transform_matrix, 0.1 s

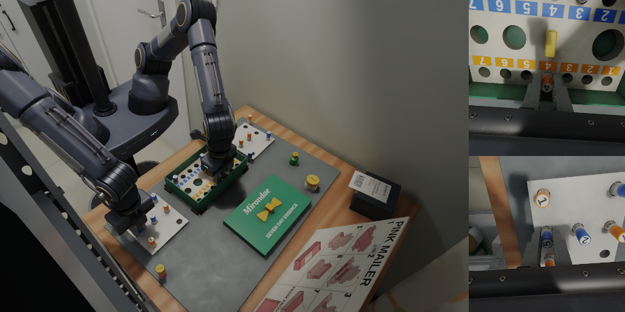R 476 -235 50, 0 0 -100, -1 100 0, 15. L 528 43 56, 0 0 -100, 0 100 0, 15. Base. Camera 902 -371 784, -41 53 -75, 77 64 3
right matrix: -1.000 -0.005 0.005 0.476 -0.005 1.000 0.004 -0.235 -0.005 0.004 -1.000 0.050; gripper: 0.015
left matrix: -1.000 0.000 0.001 0.528 0.000 1.000 0.002 0.043 -0.001 0.002 -1.000 0.056; gripper: 0.015
base: 0.000 0.000 0.000

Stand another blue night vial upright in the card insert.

right matrix: -1.000 -0.005 0.005 0.477 -0.005 1.000 0.004 -0.234 -0.005 0.004 -1.000 0.050; gripper: 0.011
left matrix: -1.000 -0.001 0.003 0.528 -0.001 1.000 0.001 0.043 -0.003 0.001 -1.000 0.054; gripper: 0.012
